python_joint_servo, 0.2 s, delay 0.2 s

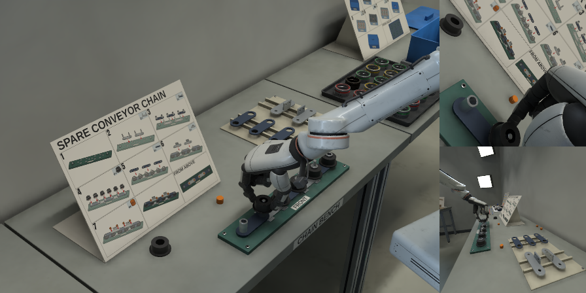R joints -71 8 111 -61 53 52, 349 488 71, 12 -15 -98, 86 50 3, 20, tips 22 38 176, 22 95 178, 9 64 89, -14 61 79, -31 59 72. Torso joints 414. Base. Camera -556 1233 968, 70 -47 -54, -54 -84 3
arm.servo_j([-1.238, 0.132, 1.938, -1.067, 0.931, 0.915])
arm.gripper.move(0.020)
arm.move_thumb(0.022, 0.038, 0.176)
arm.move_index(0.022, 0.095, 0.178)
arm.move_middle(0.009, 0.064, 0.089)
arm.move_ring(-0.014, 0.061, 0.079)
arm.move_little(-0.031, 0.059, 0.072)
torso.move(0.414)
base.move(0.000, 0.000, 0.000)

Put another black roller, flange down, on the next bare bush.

arm.servo_j([-1.218, 0.133, 1.959, -1.032, 0.874, 0.934])
arm.gripper.move(0.005)
arm.move_thumb(0.025, 0.061, 0.170)
arm.move_index(0.025, 0.074, 0.172)
